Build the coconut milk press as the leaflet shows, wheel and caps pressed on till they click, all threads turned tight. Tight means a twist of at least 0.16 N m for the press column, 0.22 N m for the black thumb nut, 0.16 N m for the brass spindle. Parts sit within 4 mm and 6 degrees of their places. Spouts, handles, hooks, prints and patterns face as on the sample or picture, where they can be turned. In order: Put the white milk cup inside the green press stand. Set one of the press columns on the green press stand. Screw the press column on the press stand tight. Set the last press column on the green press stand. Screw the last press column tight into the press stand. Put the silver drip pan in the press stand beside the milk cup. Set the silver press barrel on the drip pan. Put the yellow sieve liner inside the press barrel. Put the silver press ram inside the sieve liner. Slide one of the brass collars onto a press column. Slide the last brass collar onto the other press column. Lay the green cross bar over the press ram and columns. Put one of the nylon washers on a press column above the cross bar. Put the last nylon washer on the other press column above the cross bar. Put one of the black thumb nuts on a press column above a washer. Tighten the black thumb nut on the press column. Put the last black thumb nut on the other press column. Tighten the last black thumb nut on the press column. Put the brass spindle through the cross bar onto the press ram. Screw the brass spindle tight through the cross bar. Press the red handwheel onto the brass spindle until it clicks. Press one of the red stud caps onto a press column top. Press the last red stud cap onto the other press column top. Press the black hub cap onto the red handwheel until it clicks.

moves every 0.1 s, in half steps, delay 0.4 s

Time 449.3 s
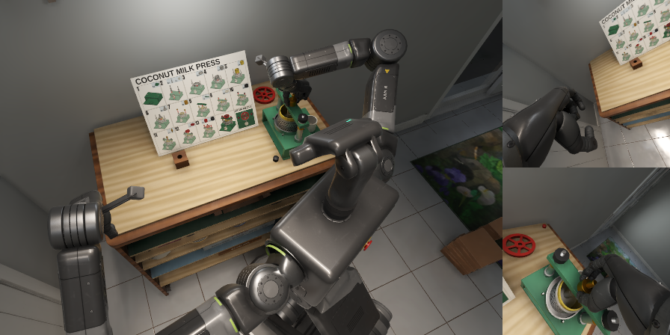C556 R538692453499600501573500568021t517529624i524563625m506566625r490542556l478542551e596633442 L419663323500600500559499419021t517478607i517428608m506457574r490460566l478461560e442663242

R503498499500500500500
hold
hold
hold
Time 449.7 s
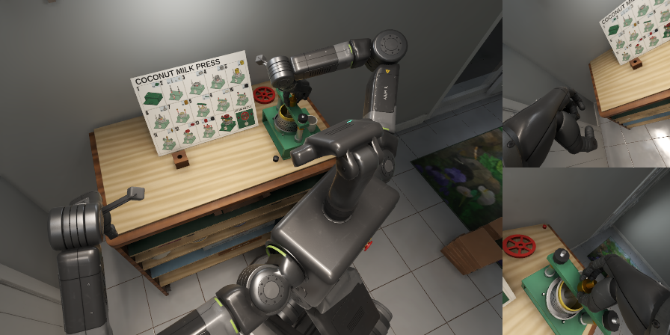C556 R537692453498600502574500568021t516529624i524563625m505566625r490543556l478542551e596633442 L419663323500600500559500419021t517478607i517428608m506457574r490460566l478461560e442663242

hold
R503498499500500500500
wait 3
R503496495498496499500t498516495i498493497m501490496
R505496491495490497500t500503500i500499500m500498500
R507496492497474498500t500499500i500501500m500501500
R507496492498458499500t499498500m499501500
R506496494500440500500t498498500i500501500m500502500
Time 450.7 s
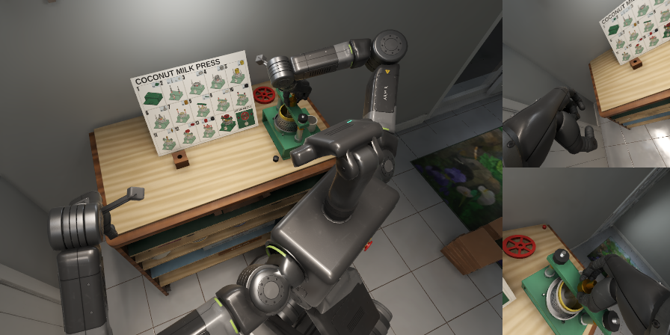C556 R537692453499600502573500568021t516529624i524563625m505566625r490543556l478542551e596634442 L419663323500600500559500419021t517478607i517428608m506457574r490460566l478461560e442663242

R504496498500426500500t499498500i499501500m500502500e560526497
R501498498500420500500t500497500i499501499m500503500
R501498498500422500500m500501500
R500498500502430501500
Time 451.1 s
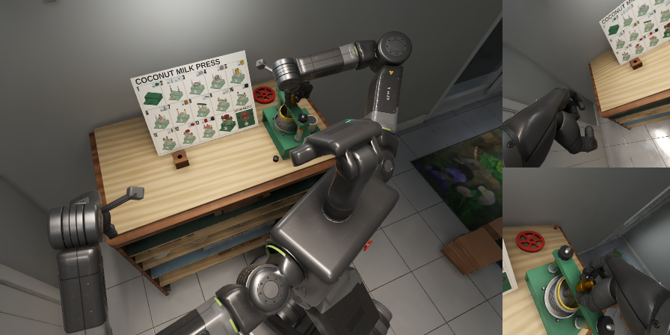C556 R538692452500600500556500583026t516526624i525567626m505568626r490543556l478542551e600635442 L419663323500600500559500419021t517478607i517428608m506457574r490460566l478461560e442663242

R500498500502442501500
R500500500500466500500
Ri500498500
hold
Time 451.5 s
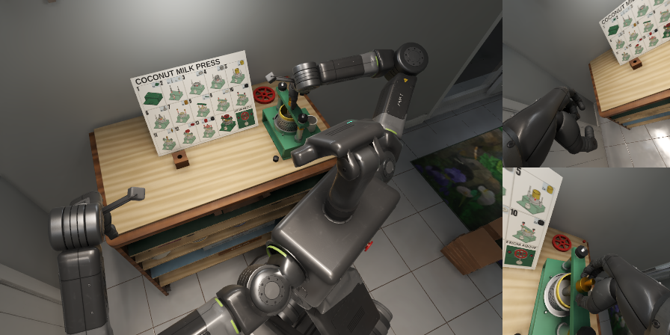C556 R538692452500600500496500600031t516524624i524570625m505570626r490543556l478542551e617646441 L420663323500600500559500419021t517478607i517428608m506457574r490460566l478461560e442663242

hold
R501498498500502500500t499505500i499501500m501494500r500497511l501497509
R501498498500504500500
R500500500500506500500t499505500m501499499r500498509e494488499
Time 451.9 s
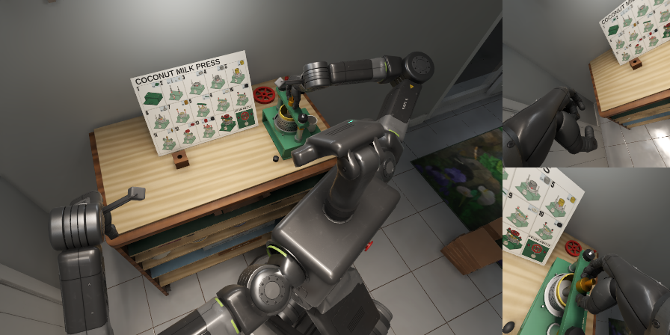C556 R538692452500600500481500598031t516524624i524569625m505570626r490543556l478542551e621650440 L420663322500600500559500419021t517478607i517428608m506457574r490460566l478461560e442663242

R500500500500506500500t500505500
R501500498500508500500
R501500498500514500500t501510497i500495499m500491498r500500499l500500499
R500498500500520500500t502520493i499489497m499485495r500500497l500500497
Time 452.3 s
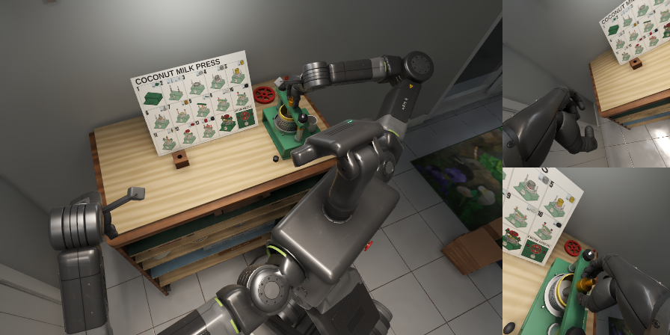C556 R538692452500600500484500599026t515528624i523570625m506568626r490540566l479539559e621649440 L420663323500600500559500419021t517478607i517428608m506457574r490460566l478461560e442663242

R499498502500526500500t502520493i499488497m499484495l501500497
R500498500500528500500t502521492i499488497r500500497
R500498500500528500500t502520493i499490498m500487496r500500497l501501497
R500498500500528500500
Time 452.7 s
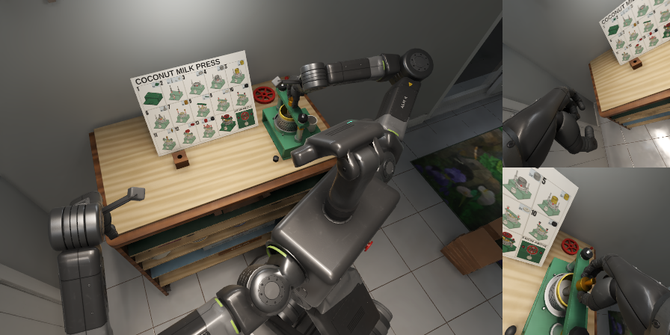C556 R539692451500600500491500600024t515531624i524570625m507569626r490540566l479539559e619647440 L420663322500600500559500419021t517478607i517428608m506457574r490460566l478461560e442663242

R500498500500528500500r500500497e471474499
R500498500500528500500m500488495r500500497l500500498
R500498500500528500500
R500498500498528499500r500501497l500500498
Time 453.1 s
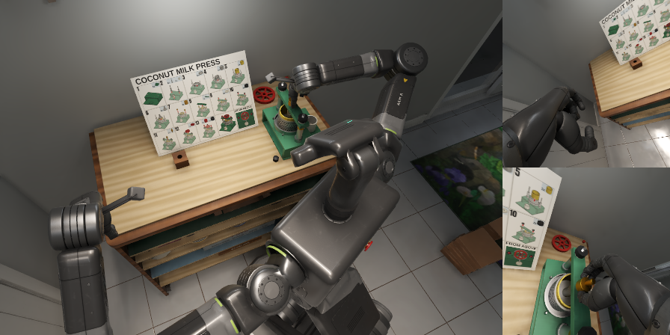C556 R538692452500600500512500599022t515531624i524568625m506567626r490540562l479539556e614643441 L420663323500600500559500419021t517478607i517428608m506457574r490460566l478461560e442663242

R500498500498530499500
R502498501500528500500
R502498501500528500500r499501499l500501499
R502498501500526500500
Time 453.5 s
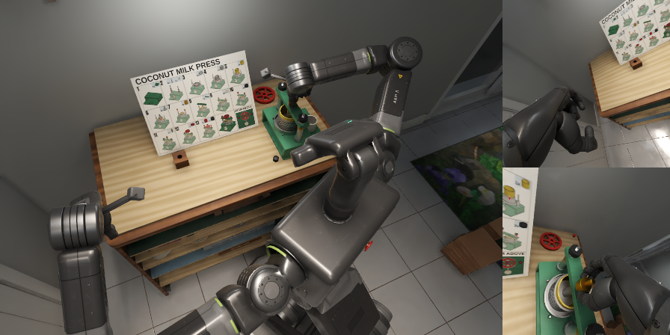C556 R538692452500600500533500595022t515531624i524568625m507567626r490540559l479540553e608638441 L419663322500600500559500419021t517478607i517428608m506457574r490460566l478461560e442663242

R502498501500520500500
R502498501500512500500r500501499l500501499
hold
hold
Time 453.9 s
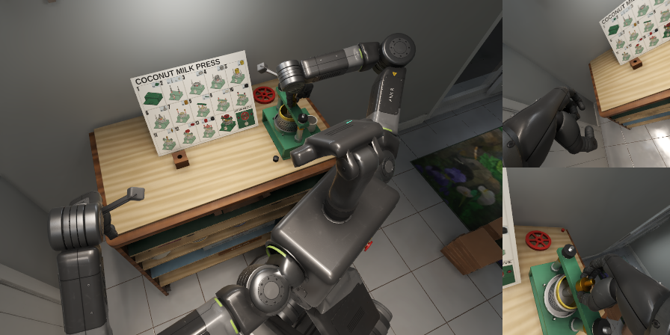C556 R538692452500600500554500584022t515530624i524568625m507567626r490541557l479541552e602636442 L419663322500600500559500419021t517478607i517428608m506457574r490460566l478461560e442663242

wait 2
R502498501500496500500t501511497i499495499m500494498
R502498501500490500500t500501500i500499500m500499500
R503498499500476500500t500499500i500501500m500501500
R503498499500458500500t500499500i500502500m500502500e535510496
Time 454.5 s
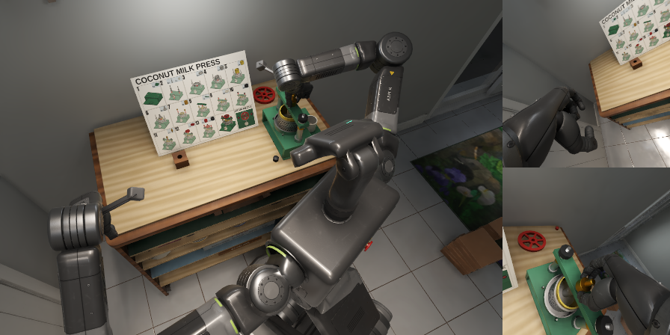C556 R538692452500600500558500581022t515530624i524568625m507567626r490542556l478541551e600635442 L419663322500600500559500419021t517478607i517428608m506457574r490460566l478461560e442663242

R502498501500434500500t499498500i500502500m500502500
R502500501500414500500t499498500i500502500m500503500
R503500499499404502500i500502500
R500500500499400502500i500501500
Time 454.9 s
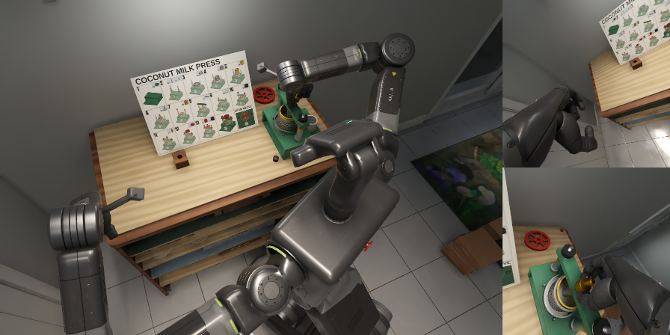C556 R538692451500600500543500590026t516528625i524570625m507568626r490542556l478541551e605637442 L419663323500600500559500419021t517478607i517428608m506457574r490460566l478461560e442663242

R502500501500402500500i500498500
R502498501501406498500i500497500
R502498501501414498500
R499500502502428501500
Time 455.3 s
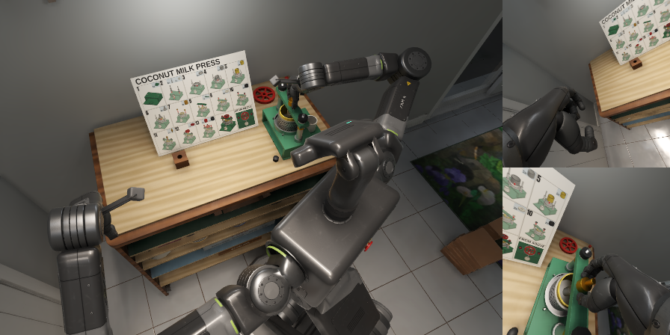C556 R538692451500600499476500597030t515526625i524572625m507571626r490542556l478541551e623651440 L420663322500600500559500419021t517478607i517428608m506457574r490460566l478461560e442663242

R499500502501458503500
hold
Rt500498500r500498503l500499501
hold
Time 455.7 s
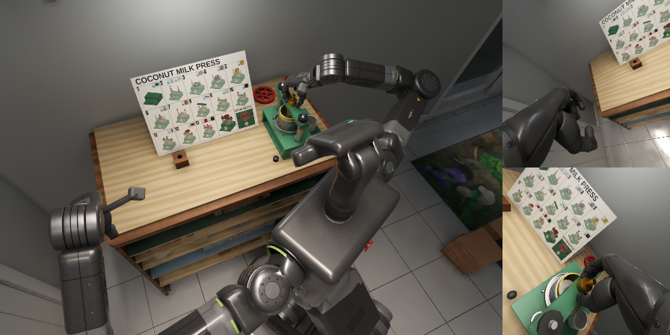C556 R539692452500600500423500564029t515526625i524570625m507571626r490542556l478541551e633665436 L420663322500600500559500419021t517478607i517428608m506457574r490460566l478461560e442663242

Rt500503500i499497500m500496499r500499510l501498509
R500498500499504497500t500505500i499495500m500493499r500500508
R500498500499510497500t500505500i499495500
R500500500500524500500t500505500i500500499m500499500l500500502
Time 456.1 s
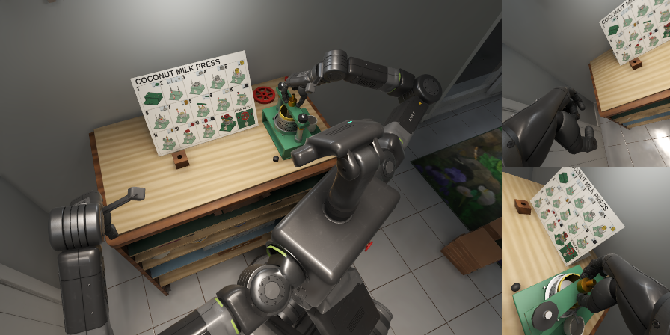C556 R539692452499600500419499559030t515525625i524569625m507571626r490540558l478541552e634666436 L420663322500600500559500419021t517478607i517428608m506457574r490460566l478461560e442663242

R501500498500542500500t501505498i500496499m499496498
R501500498500564500500t502516495i499491498m499491497r500500498l500500498
R500500500500580500500t503524491i498485496m499485494r500500497e452436518
R500500500501588498500t503526490i497484495m499483493l501500497
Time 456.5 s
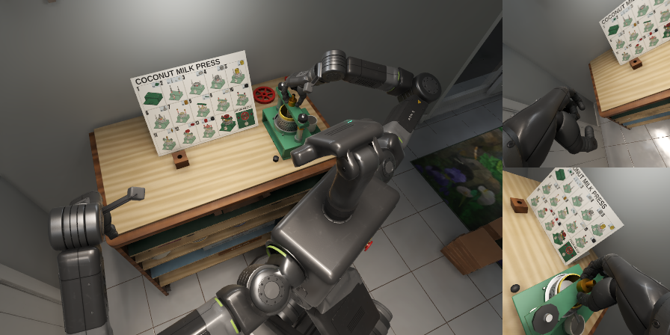C556 R538692452500600500423500563025t515528625i524567626m507569626r490540566l479539560e634665436 L419663323500600500559500419021t517478607i517428608m506457574r490460566l478461560e442663242

R502498501501588498500r500500497l501501497
R502498501498590499500m500484494r500500497
R504498500498586499500l501500498e419440510
R504498500500500500500t507526490r500500497l500500498
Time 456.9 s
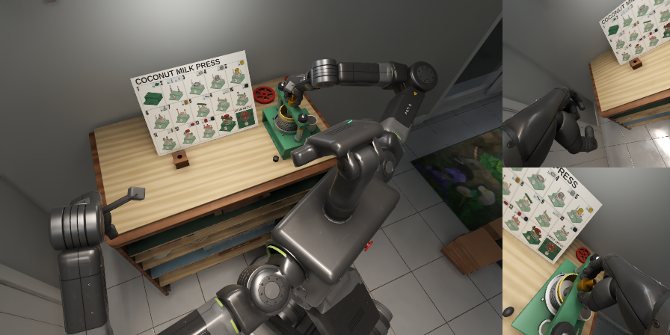C556 R538692451500600500470500595022t515531624i525566625m506569625r490540563l479539558e624653440 L419663323500600500559500419021t517478607i517428608m506457574r490460566l478461560e442663242

hold
R507498500t510526490m499484494r500501497l500500498
hold
Rr500501498l500501498
